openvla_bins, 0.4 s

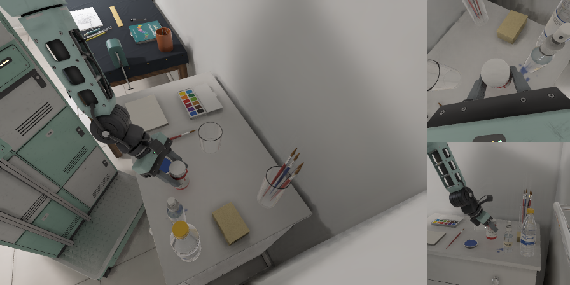R -98 89 615, 62 60 51, -30 78 -56, 50. Camera 646, 1 -58 -81

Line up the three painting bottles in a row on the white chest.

112 135 127 126 162 176 94
